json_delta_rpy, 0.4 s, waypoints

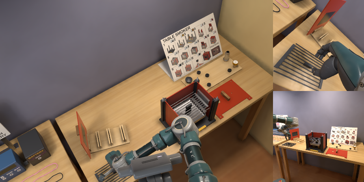R 369 216 100, -1 0 -100, 84 54 -1, 34, tips 15 22 124, 23 71 126, 6 71 125, -10 40 66, -21 39 59. Base. Camera -167 -7 1477, 59 6 -81, -3 -100 -9

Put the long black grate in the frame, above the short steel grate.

{"arm": {"position": {"x": 1.9, "y": 2.4, "z": -76.2}, "rotation": {"roll": 0.1, "pitch": -0.3, "yaw": 0.0}, "thumb": {"thumb_x": 0.1, "thumb_y": 0.1, "thumb_z": 0.0}, "middle": {"middle_x": 0.1, "middle_y": -0.5, "middle_z": 0.0}, "ring": {"ring_x": 0.0, "ring_y": 0.0, "ring_z": 0.1}, "little": {"little_x": 0.3, "little_y": -0.1, "little_z": -0.5}}, "base": {"forward": 0.1, "left": -0.1, "turn_left": 0.0}}
